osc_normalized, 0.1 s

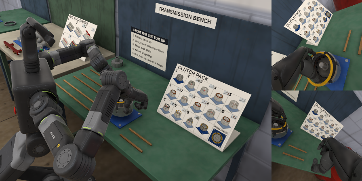R 378 -344 1089, 0 1 -100, 99 17 0, 20, tips 17 22 107, 17 71 108, 6 44 74, -10 41 66, -21 39 60. L 424 -69 981, 0 1 -100, -94 34 1, 52, tips 4 3 124, 19 -89 126, 6 -40 64, -9 -37 59, -21 -38 54. Base. Camera 25 -1057 1713, 37 75 -55, 90 -43 2

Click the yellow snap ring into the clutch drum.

[0.000, 0.000, 0.000, 0.000, 0.000, 0.000, 0.57, 0.000, 0.000, 0.000, 0.000, 0.000, 0.000, 0.000, 0.000, 0.000, 0.000, 0.000, 0.000, 0.000, 0.000, 0.000, 0.008, -0.007, -0.016, 0.002, 0.001, 0.012, -0.85, 0.000, 0.000, 0.000, 0.000, 0.000, 0.000, 0.000, 0.000, 0.000, 0.000, 0.000, 0.000, 0.000, 0.000, 0.000, 0.000, 0.000, 0.000]
